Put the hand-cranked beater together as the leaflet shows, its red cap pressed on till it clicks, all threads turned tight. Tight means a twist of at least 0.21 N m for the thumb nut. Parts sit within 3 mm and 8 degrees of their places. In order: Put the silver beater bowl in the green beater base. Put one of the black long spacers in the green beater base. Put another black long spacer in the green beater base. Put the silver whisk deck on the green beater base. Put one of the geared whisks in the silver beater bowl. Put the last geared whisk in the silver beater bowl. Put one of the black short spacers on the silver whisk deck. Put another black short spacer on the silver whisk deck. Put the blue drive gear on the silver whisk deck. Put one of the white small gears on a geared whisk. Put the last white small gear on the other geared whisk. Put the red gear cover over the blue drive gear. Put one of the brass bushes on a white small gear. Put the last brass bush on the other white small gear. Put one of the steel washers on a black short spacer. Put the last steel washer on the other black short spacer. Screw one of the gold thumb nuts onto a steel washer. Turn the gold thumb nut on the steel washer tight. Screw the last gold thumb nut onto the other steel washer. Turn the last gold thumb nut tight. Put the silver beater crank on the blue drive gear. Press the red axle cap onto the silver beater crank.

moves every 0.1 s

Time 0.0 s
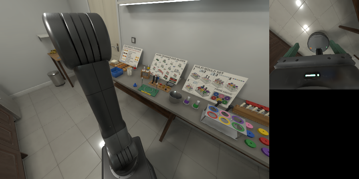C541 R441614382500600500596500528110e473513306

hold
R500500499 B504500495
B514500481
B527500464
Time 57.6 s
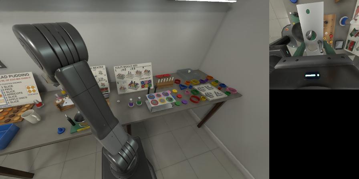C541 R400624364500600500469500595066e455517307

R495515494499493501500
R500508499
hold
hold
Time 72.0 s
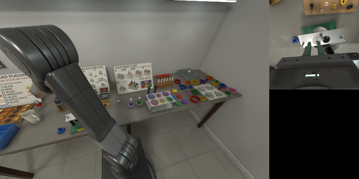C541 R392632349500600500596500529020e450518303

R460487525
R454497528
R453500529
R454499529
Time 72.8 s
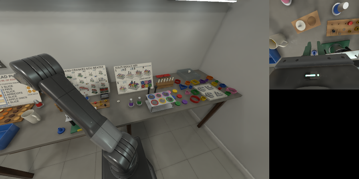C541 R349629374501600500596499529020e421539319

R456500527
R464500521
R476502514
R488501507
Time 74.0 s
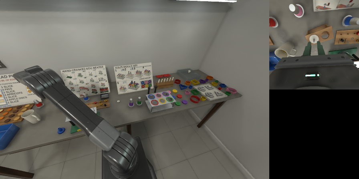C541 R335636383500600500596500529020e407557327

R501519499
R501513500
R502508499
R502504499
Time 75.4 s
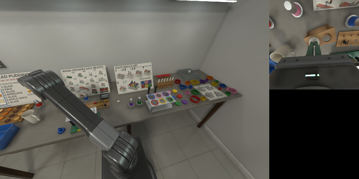C541 R335642383500600500596500529004e406560328

R501491499
R501483499
R501474499
R502468499
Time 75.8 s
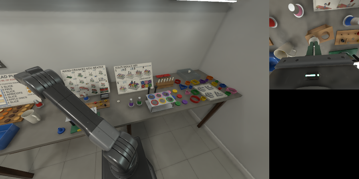C541 R335634383500600500596500529004e407558327

R501465499
R501466499
R501466499
R502464499
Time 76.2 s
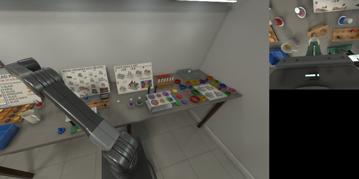C541 R335619383500600500596500529004e409555327

R504458498
R508453497
R516452493
R526457488500501500500
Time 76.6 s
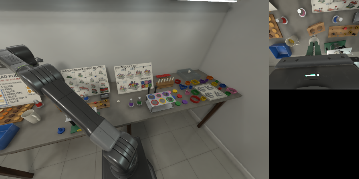C541 R340600381500600500596500529004e412551325

R538470482
R547485478500501500500
R551494477500501500500
R551498477
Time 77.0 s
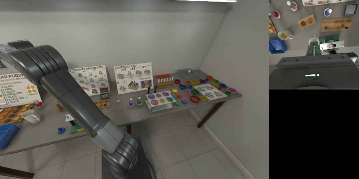C541 R359594372499600501596500528004e430531316

R551499477500502499500
R551499476
R550499476
R550498476499501500500
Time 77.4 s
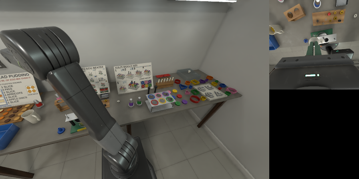C541 R381594363500600501597500526004e449519306

R551499477
R550502477500501499500
R545513479500501499500
R538526483500501500500
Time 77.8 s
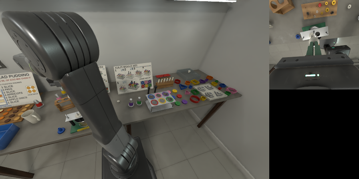C541 R399597355500600500597500524004e467512297

R526537489500501500500
R514541494
R506533497
R503521499
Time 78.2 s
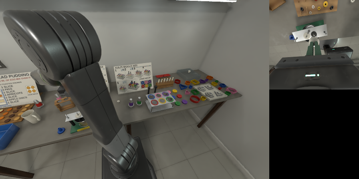C541 R407613351500600500597500524004e468512297

R501509499
R500502500
hold
R501499500
hold
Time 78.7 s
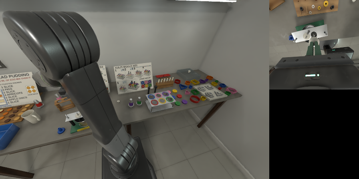C541 R407615351500600500597500524004e467512297

R501501500500496500500
R500503500500491500500
R500507500500491500500
R500511499500493500500
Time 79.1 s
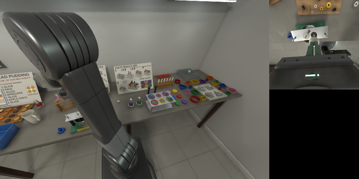C541 R406618351500600500594500534004e466513298

R501513499500496500500
R501512500
R501507500
hold
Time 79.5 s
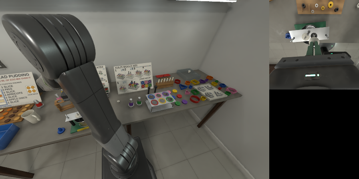C541 R406622351500600500593500536004e464513299

hold
hold
R501506500
R501515500
R501523500
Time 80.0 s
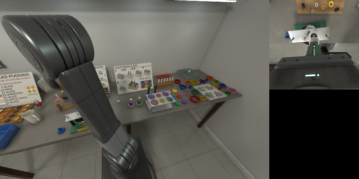C541 R406624351500600500593500536004e462514300

R501528500
R501528500
R501525500
R501518500
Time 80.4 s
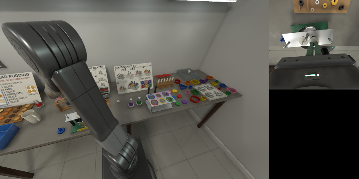C541 R406636351500600500593500536004e456516304

R501511500
hold
R501501499
hold
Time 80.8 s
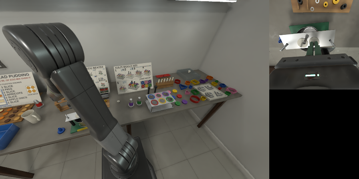C541 R406640351500600500593500536004e454517305

hold
R501500500500500500515
hold
hold
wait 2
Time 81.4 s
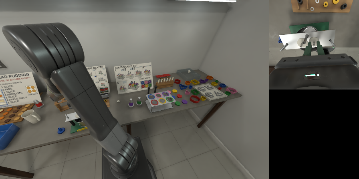C541 R406640351500600500593500536019e454517305

hold
R500498500
R500492500
R501485501500500500512
R505475506
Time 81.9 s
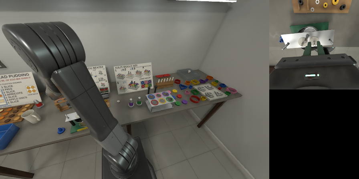C541 R406637352500600500593500536019e456516304

R510469513500499500500
R518477527500498500500
R525490539500497500500
R527501545500497500500
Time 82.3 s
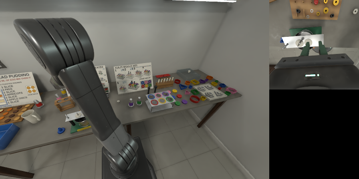C541 R413628363500600500592500539031e461515306

R528507545500497500500
R527515543500497500500
R525522539500497500500
R521531533
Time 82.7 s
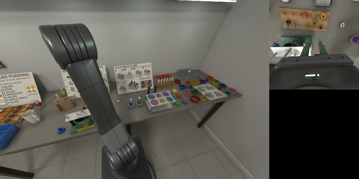C541 R424634381500600499590501543031e459518317

R517538527501498499500
R511541518
R507540510501499500500
R504531504
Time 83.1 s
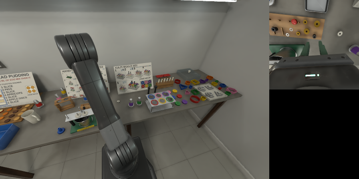C541 R429649390500600499590500544031e453526331

R502520501
R501509499
hold
hold
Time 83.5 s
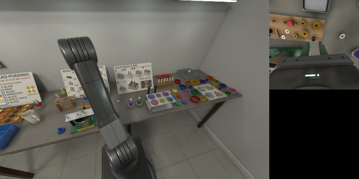C541 R429657391500600500589500545031e451528334

R500500499
hold
R500504499500497500500
R500509499500493500500
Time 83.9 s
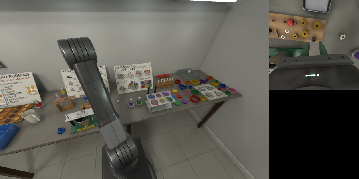C541 R429658391500600500588500548031e450528335

R500515499500489500500
R500519499500487500500
R500518499500492500500
R500514499500497500500
